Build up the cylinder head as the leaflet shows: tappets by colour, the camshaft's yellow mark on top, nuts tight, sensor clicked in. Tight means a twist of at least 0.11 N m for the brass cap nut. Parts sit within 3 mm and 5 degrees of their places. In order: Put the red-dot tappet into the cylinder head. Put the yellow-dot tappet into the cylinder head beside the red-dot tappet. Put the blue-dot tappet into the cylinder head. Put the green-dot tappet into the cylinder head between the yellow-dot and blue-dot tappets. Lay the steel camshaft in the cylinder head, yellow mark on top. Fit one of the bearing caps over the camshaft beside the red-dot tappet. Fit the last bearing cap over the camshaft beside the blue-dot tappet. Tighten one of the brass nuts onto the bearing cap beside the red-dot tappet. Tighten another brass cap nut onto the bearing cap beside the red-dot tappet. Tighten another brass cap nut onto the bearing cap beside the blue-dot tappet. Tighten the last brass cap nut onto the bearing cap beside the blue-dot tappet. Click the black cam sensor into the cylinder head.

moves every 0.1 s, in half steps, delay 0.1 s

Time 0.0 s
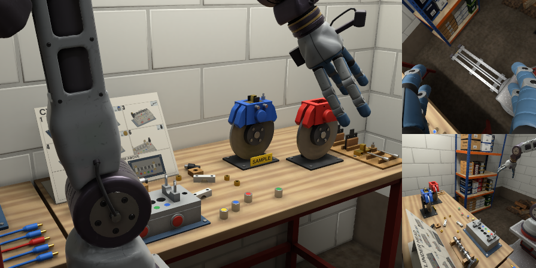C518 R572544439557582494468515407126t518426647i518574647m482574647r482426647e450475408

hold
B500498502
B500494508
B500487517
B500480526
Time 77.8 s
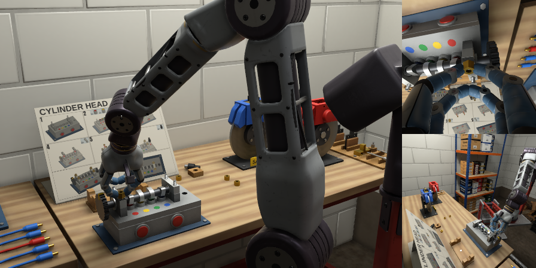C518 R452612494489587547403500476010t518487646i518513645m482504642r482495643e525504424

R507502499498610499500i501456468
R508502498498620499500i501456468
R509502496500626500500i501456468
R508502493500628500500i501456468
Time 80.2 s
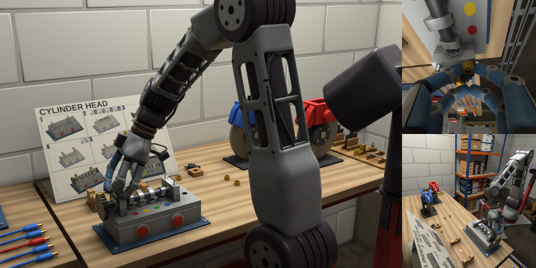C518 R450612488456588480542500409015t518484646i518515646m482507643r482493644e525506437

Rt501494500i500508500m500510502r500490501
R500500500500496500500t501492500i500506501m500512503r500488502
R501500498500472500500t501496500m500510503r500489502
R502500497500440500500m500506502
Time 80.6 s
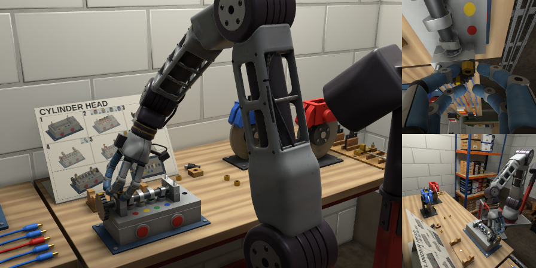C518 R450612488457588479544500410028t518477646i518521646m482517645r482483645e524506438

R505500496500408500500t500501500m500504501r500496501
R506500497500388500500
R508502498500378500500
R508502498500376500500
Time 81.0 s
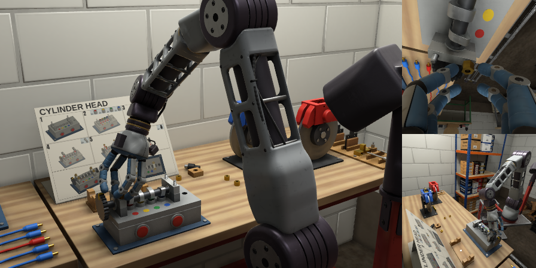C518 R452612487479588457590500456028t519477646i518522646m482521647r482479646e514512450

R510500499500376500500
R508500502500376500500
R509500505500374500500
R506502506500374500500
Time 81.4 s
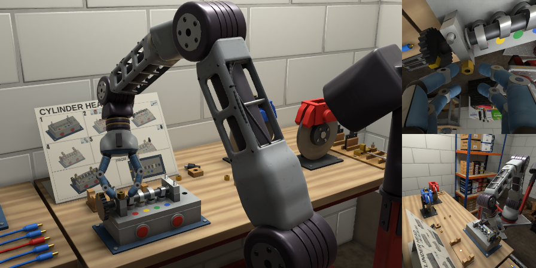C518 R455612487519588456592500540028t519478646i518522646m482522647r482478646e502517453

R506500506500376500500
R502500508502376501500
R502500508502376501500
R500500509502376501500
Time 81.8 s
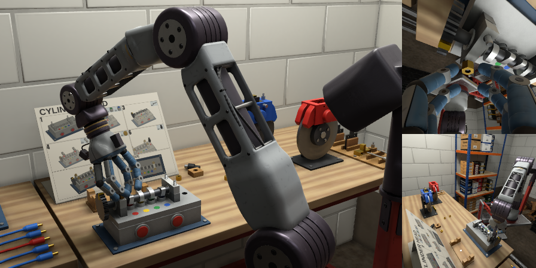C518 R456612490546588486528500596028t519478646i518522646m482522647r482478646e497517446

R498500508501376498500
R495498509501374498500
R493500508500374500500
R493498505501376503500
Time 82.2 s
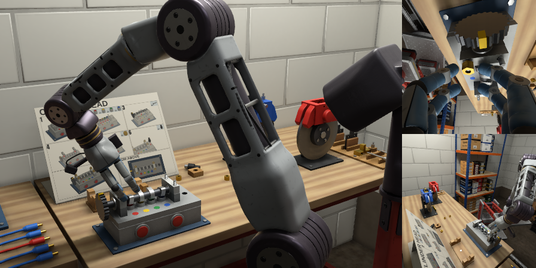C518 R456612493541587527445500583028t519478646i518522646m482522647r482478646e505510435

R492498502501376503500
R493498501502378501500
R493500501500386500500
R492500498500394500500
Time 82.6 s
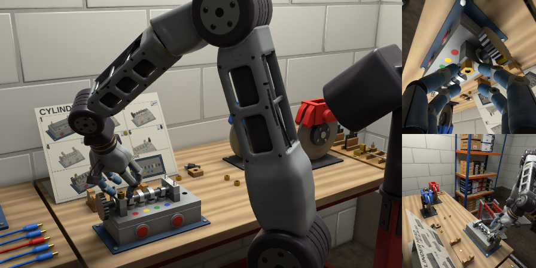C518 R453612494506587548401500513028t519478646i518522646m482522647r482478646e521504426

R492498498502410501500
R497498498502430501500
R497500498502444501500
R497500498500450500500
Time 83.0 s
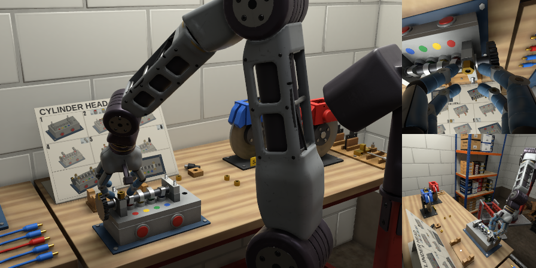C518 R451612494479587544410501456028t519478646i518522646m482522647r482478646e530503423

R497500498500452500500
R498500499500452500500
R499500497502454501500
R498500499503454499500
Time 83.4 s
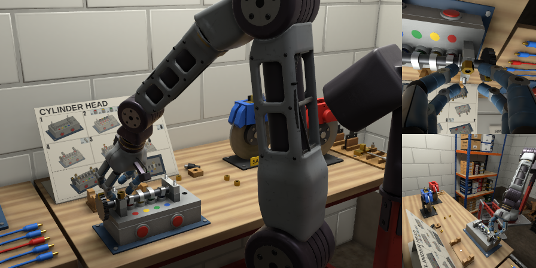C518 R450612493465588534430500429028t519478646i518522646m482522647r482478646e532503422

R498500499501460498500
R498500499500474500500
R499500497500490500500
hold
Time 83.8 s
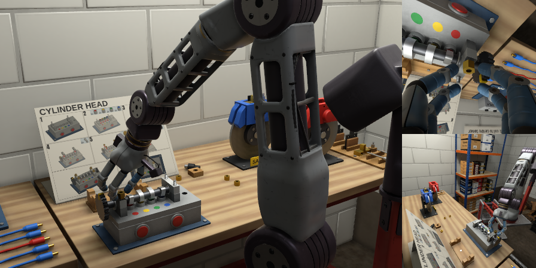C518 R449612492458587525448500415028t519478646i518522646m482522647r482478646e532503423

hold
R499500502500498500500
R499500502500496500500t500501500i500499500m500498500r500501500
R499500502500494500500t500504500i500495500m500495500r500504500
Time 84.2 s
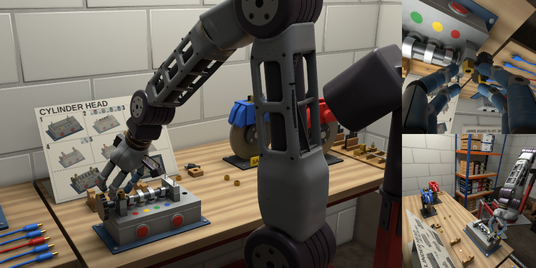C518 R449612492458587525449500414028t519478646i518522646m482522647r482478646e532503423

R500500500500494500500t500504500m500495500
Rt500504500i500495500m500495500r500504500
Rt500504500i500495500m500495500r500504500
Rt500504500i500495500m500495500r500504500
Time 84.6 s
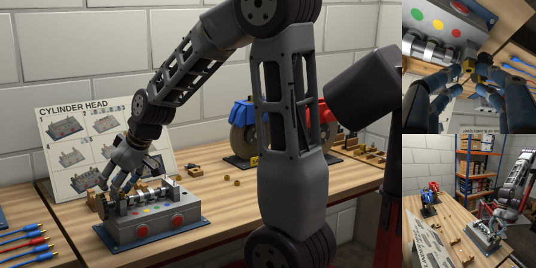C518 R449612492458587524452500413018t519482646i518516647m482516647r482483646e532503423

Rt500504500i500498500m500495500r500504500
Rt500499500i500500499m500495500r500504500
Rt500499500m500495500r500504501
Rm500494500r500504501
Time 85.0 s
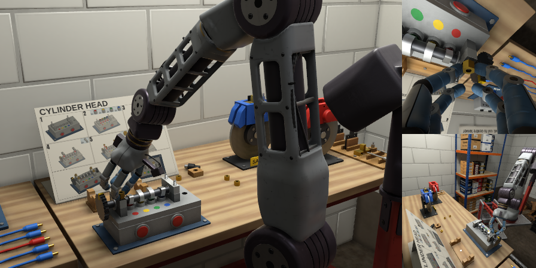C518 R449612492458587524452500413016t519484647i518516647m482510647r482487646e532503423

Rm500494500r500505500
Ri500500501r500506500
R500500500500502500500t500506498i500493498m500492496r500509496
R502500501500518500500t500520491i500473487m500474483r500527484
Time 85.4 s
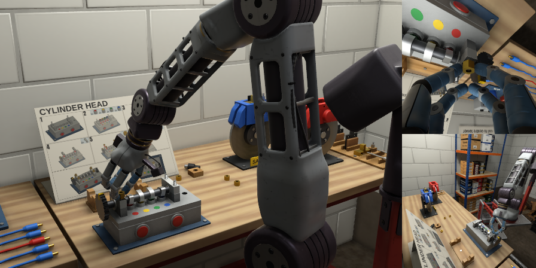C518 R449612492458587524451500413016t519484647i518516647m482505647r482492647e532503423

R501500503500534500500t500530483i500459473m500460468r500540469
R501500503500542500500t500532480i500455467m500457463r500543464
R502500501497544501500i500456468
R502500501497546501500m500458464r500542465
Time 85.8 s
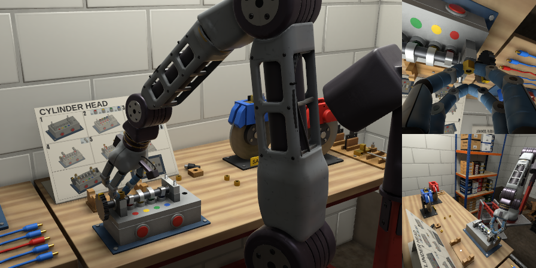C518 R450612493464588533433501426010t518487645i518513646m482503645r482494645e532503423

R502500501497548501500
R502500501500548500500i500457469
R502498501500548500500
R502500501500556500500
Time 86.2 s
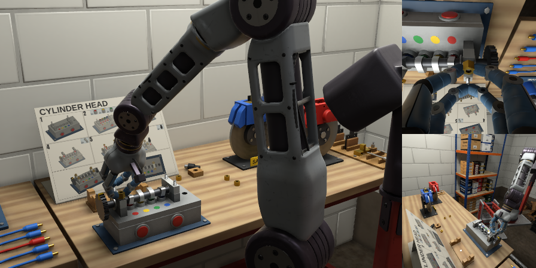C518 R451612494477587543413500451010t518487645i518513646m482503645r482494645e529503423

R503500502498572499500
R503500502498588499500
R506500501497604501500
R507500499500616500500
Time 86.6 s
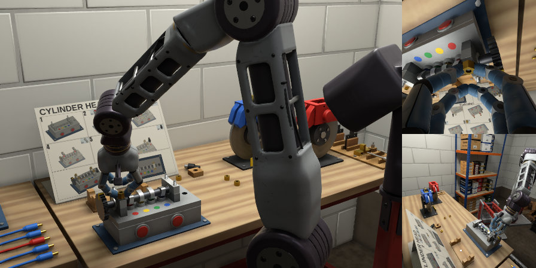C518 R453612495501587549400501501010t518487646i518513645m482503645r482494645e519505427

R506500497500624500500
R505502496498628499500
R505502496497628501500
R504502493498628499500
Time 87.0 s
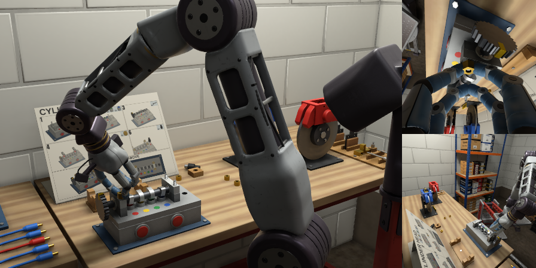C518 R455612493537587532435500576010t518487646i518513645m482503645r482494645e503511436

R502502492500628500500
R500502491500628500500
R499502493499628502500
R497502494497628501500
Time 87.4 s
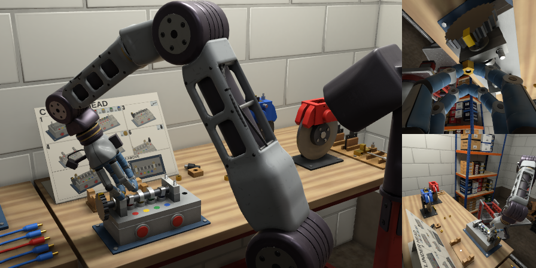C518 R457612490548587493516499599010t518487646i518513645m482503645r482494645e497517447

R495500493497628501500
R494500494497628501500
R493500496499630502500
R492500498499630502500
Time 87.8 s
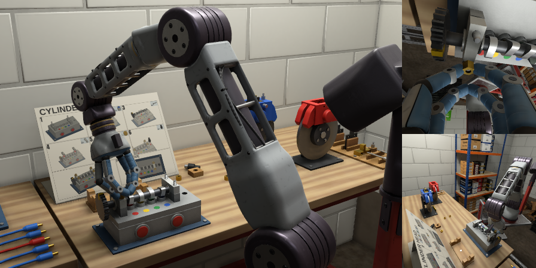C518 R455612487525588459586500551010t518487646i518512645m482503645r482494645e503517454

R491500500499628502500
R492500502497628501500
R491500504497628501500
R492500507500628500500t501530483i500461474m500461469r500539470
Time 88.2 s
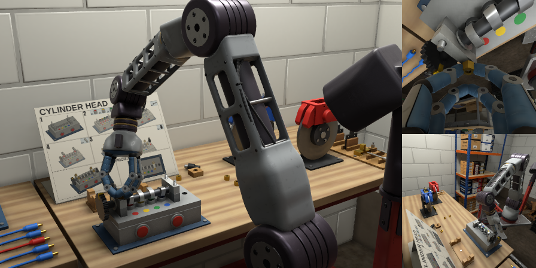C518 R452613487484588454594500467010t518487646i518513645m482503645r482494645e515511449

R494500506500614500500t500514494i500480491m500480489r500520489
R496498507499596502500t500499500i500499500m500499500r500501500
R499500506499562502500i500501500m500501500r500499500
hold
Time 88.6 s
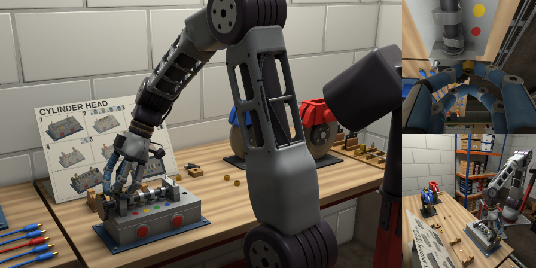C518 R450612488458588477548500412014t518485646i518514646m482504646r482492646e524506438

Rt500500499m500500499r500500499
Rt500498499i500500499m500501499r500499499
Rt500494500i500504500m500505500r500495500
Rt500491501i500509500m500512501r500488501
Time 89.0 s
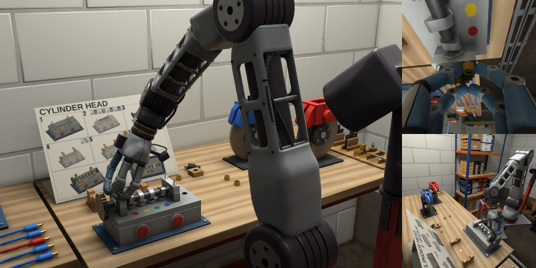C518 R450613489456588479543500410017t518483645i518516646m482506646r482491646e524506438

R501500498500486500500t500494501m500514501
R502500497500458500500i500504500m500511500r500492500
R502500497500424500500t500501500i500499500r500496500
R505500496500396500500m500503500
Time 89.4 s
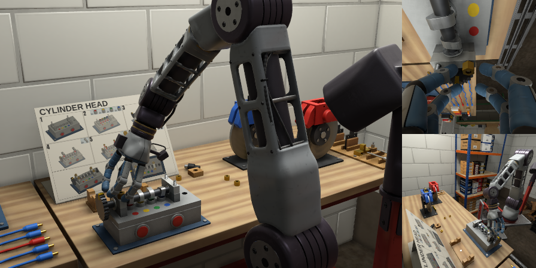C518 R450612488461588472559500419032t518476646i518524646m482520646r482479646e521508442

R506500497500382500500
R508500498500376500500
R510500499500376500500
R509500500500376500500
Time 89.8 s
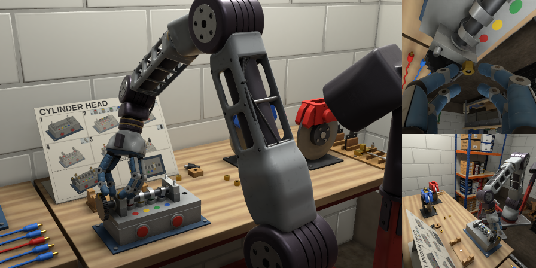C518 R453612487494588452599500488029t518477646i518522646m482521646r482478647e509514453

R508500502500376500500
R507500504500374500500
R506498506500374500500
R505498507500376500500
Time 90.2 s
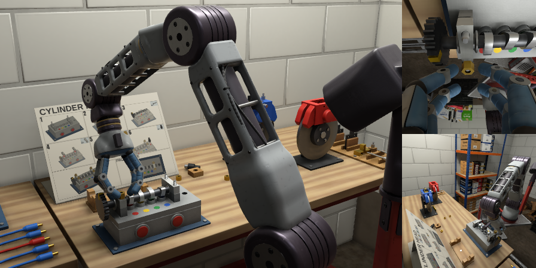C518 R456612488533587464573500568029t518477646i518522646m482522646r482478647e499518452

R502500508502376501500
R500500509502376501500
R500500509502374501500
R497498510500376500500
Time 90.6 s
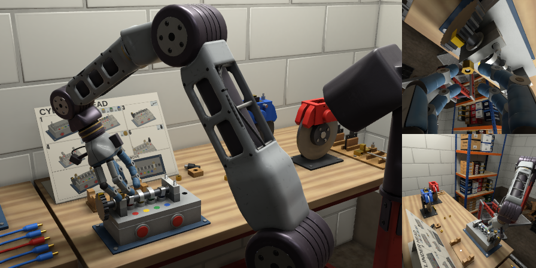C518 R456612491548588502496500600029t518477646i518522646m482522646r482478647e499515442

R496498507500376500500
R492500507502376501500
R494498503502376501500
R492500502502376501500
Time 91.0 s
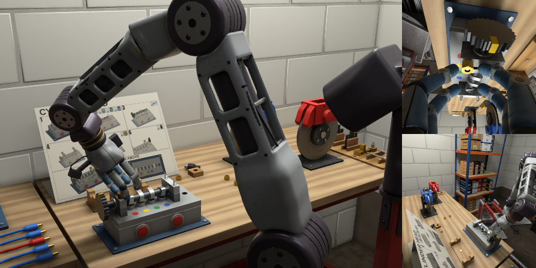C518 R454612494529587539421500561029t518477646i518522646m482522646r482478647e510508431

R493498501500380500500
R491500500500390500500
R492498498502402501500
R494498499501420503500
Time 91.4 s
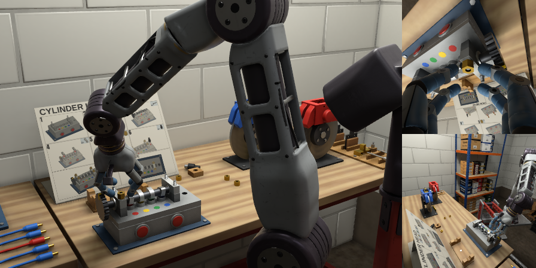C518 R452612494493587548401501485029t518477646i518522646m482522646r482478647e525503424

R497498498501438503500
R497500498500450500500
R497500496500452500500
R497500498500452500500
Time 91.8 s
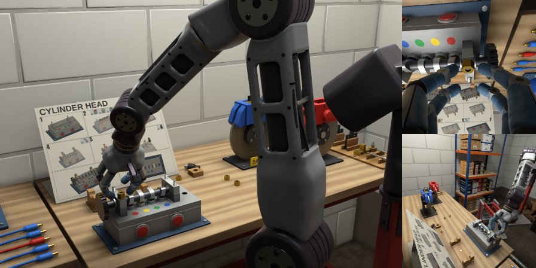C518 R450612494474588540416500445029t518477646i518522646m482522646r482478647e531503422

R498500499503452499500
R498500499503452499500
R499500497501454498500
R498500499500466500500
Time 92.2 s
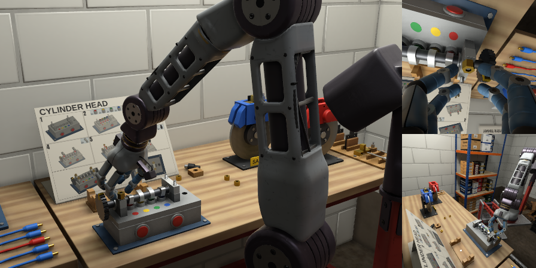C518 R450612493462587530439500421029t518477646i518522646m482522646r482478647e532503423

hold
hold
hold
R501500498500496500500
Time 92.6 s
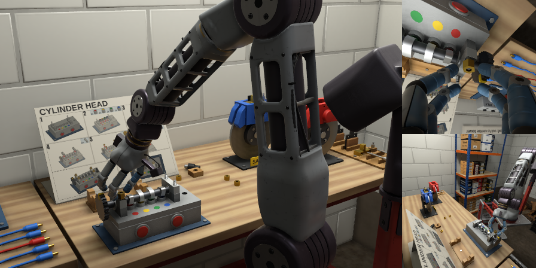C518 R449612492458587525448500414029t518477646i518522646m482522646r482478647e532503423

R499502497500492500500t500501500m500499500r500502500
R501502498500490500500t500504500i500496500m500496500r500505500
R500502500501490498500
R500500500t500504500m500496500r500505500
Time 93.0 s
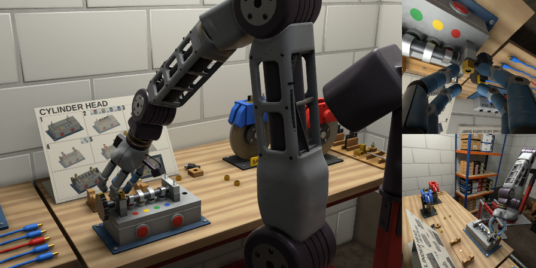C518 R449612492457588522454500411023t518481646i518519646m482519646r482482647e532503424

R498500499500498500500t500504500i500496500m500496500r500505500
Rt500504500m500496500r500505500
Rt500504500i500496500m500496500r500505500
Rt501499500i500496500m500496500r500505500
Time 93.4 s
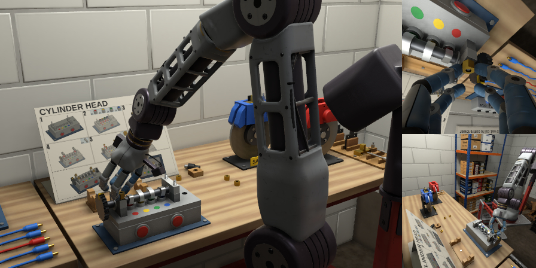C518 R449612492457587522455500411015t518484647i518516646m482514646r482487647e532503424

Ri500501500m500496500r500505500
Rt500499500m500495500r500505500
Rm500495500r500505500
Rm500495500r500504500
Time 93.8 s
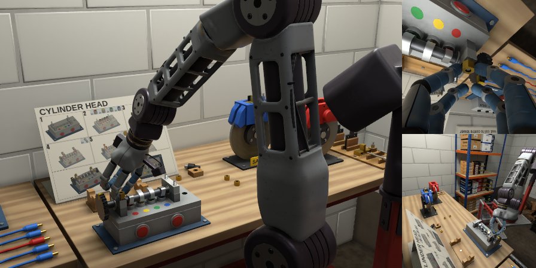C518 R449612492457588522455500411017t518483647i518516646m482509647r482493647e532503424

R500502500500502500500m500495500
R502502501500518500500t500507498i500490497m500490496r500511495
R502500501500534500500t500521491i500472486m500473483r500529482
R501498503499542502500t500502500i500498500m500495498r500505498
